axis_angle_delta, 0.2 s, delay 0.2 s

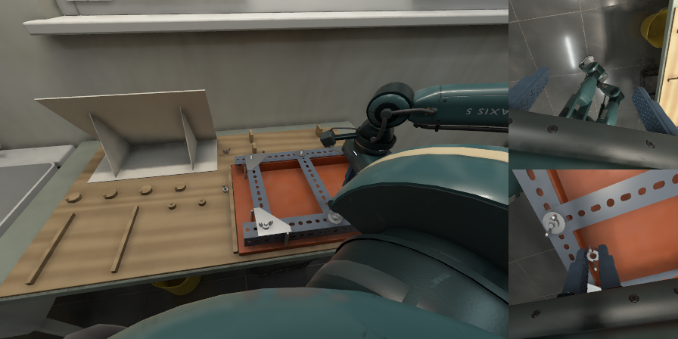R 196 -432 125, -1 0 -100, 81 -59 -1, 15. L 278 366 289, 1 0 -100, 62 -78 1, 110. Base. Head -39 43. Camera 94 -52 482, 57 -46 -68, -63 -78 0

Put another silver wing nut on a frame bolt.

right position: -7.1 -6.5 0.4; rotation: -0.01 0.00 1.00 24.7; gripper: 0.0
left position: 0.0 0.0 0.0
base: 0.0 0.0 0.0
